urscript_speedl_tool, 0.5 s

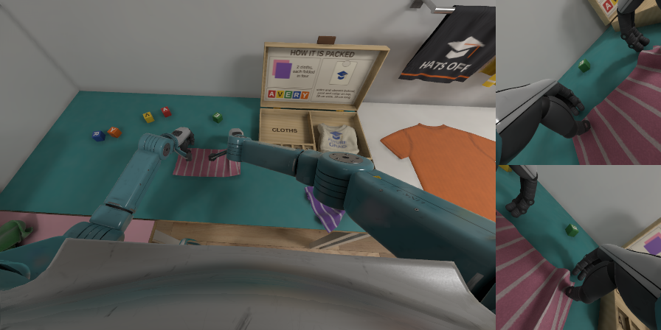R -48 618 436, -1 99 13, -5 -13 99, 25, tips 15 27 125, 21 67 125, 4 67 125. L -236 618 442, 1 99 14, -12 14 -98, 22, tips 15 -29 124, 21 -66 125, 4 -66 125. Base. Head 3 60. Camera 1418, 0 87 50, 100 0 0

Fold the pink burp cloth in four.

speedl(in_tool([-0.008, 0.031, 0.002, 0.00, 0.00, 0.03]), a=5) # right
rq_move(188) # right
set_thumb([0.000, 0.000, 0.000]) # right
set_index([0.000, 0.000, 0.000]) # right
set_middle([0.000, 0.000, 0.000]) # right
speedl(in_tool([-0.005, -0.030, 0.003, 0.00, 0.00, 0.00]), a=5) # left
rq_move(188) # left
set_thumb([0.000, 0.000, 0.000]) # left
set_index([0.000, -0.002, 0.002]) # left
set_middle([0.000, 0.000, 0.000]) # left
set_base([0.000, 0.000, 0.000])
set_head([0.00, 0.00])
